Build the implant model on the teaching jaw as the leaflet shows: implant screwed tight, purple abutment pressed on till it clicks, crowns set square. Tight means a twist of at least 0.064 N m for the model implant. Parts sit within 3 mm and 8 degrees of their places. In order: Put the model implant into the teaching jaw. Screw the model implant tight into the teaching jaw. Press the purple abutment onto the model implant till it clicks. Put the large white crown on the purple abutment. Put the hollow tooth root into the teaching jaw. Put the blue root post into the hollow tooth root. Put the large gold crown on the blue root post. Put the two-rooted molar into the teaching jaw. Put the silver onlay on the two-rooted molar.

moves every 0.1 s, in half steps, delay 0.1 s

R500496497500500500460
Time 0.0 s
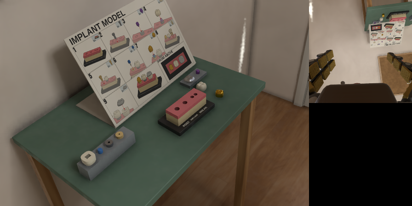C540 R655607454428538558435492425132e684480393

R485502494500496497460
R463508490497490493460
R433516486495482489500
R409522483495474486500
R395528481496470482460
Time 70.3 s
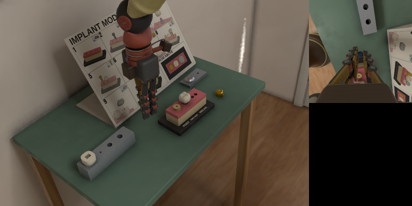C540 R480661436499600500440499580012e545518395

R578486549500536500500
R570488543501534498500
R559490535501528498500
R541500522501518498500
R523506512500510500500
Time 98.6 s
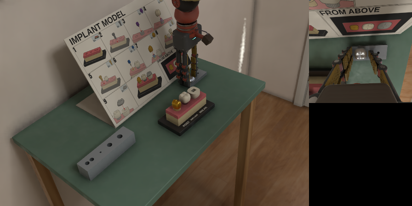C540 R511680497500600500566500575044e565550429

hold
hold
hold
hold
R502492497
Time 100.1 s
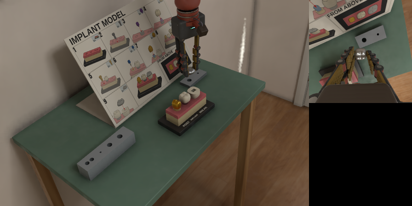C540 R512666489499600501590501545033e565531425

R504484468498538499500
R504486468500540500500
R502486470500540500500
R501486468499540502500
R502486467498538499500
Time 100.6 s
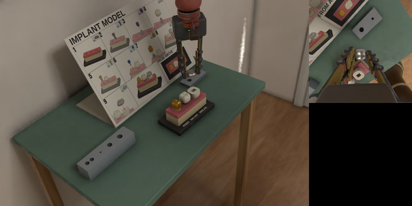C540 R512663481500600501599500510033e565524421

R502486470500538500500
R502486470500538500500
R504486468500540500500
R504486468498540499500
R502484470498538499500
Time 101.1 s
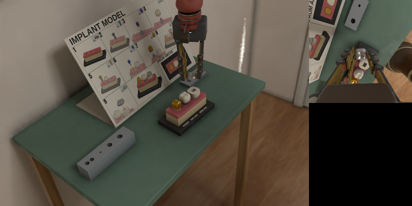C540 R512660473500600500597501475033e565518417

R502486470500538500500
R502486470500540500500
R504486468500540500500
R503486472500536500500
R502496477500528500500
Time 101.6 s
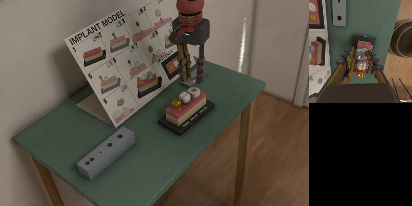C540 R512658465500600500582500443033e564512413

R502504484499518502500
R503508492499510502500
R504506498
R503504500
R503500500
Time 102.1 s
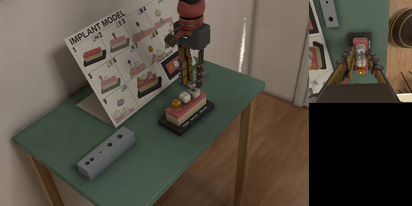C540 R512659462499600500572500431033e564512412

hold
hold
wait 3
R502498501
hold
hold
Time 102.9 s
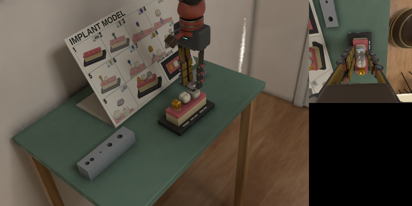C540 R512659462499600500572500431033e564512412

hold
R504496498
R504498498
R506502499
R504508501500502500500
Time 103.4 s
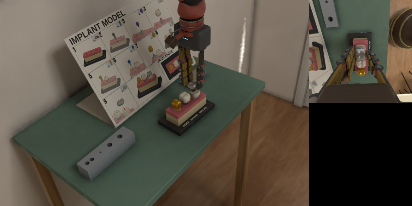C540 R512660462499600500572500431033e564512412

R503510500
R503510500
R504510498
R504510498
R503508500
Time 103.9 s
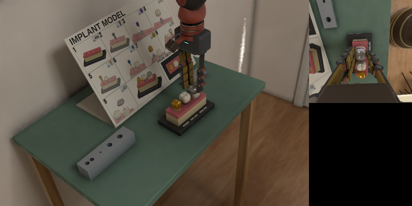C540 R513663462499600500572500430033e563515413

hold
hold
R501498498
hold
hold
R503498500
R503498500500500500510
R503498500500500500508
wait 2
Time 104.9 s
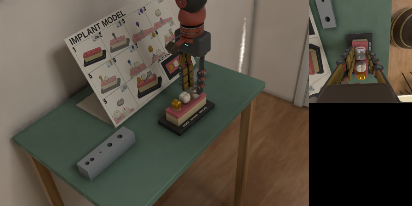C540 R513664462500600500572500430033e563516413

hold
hold
hold
hold
R503492500
R503474500
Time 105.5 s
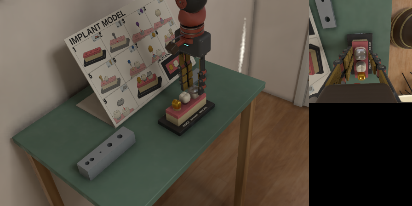C540 R513665462500600500572500430041e563516413

R503452500502500501529
R506440495510500510500
R513440489519500519500
R516450485524500525500
R516462485526500526500
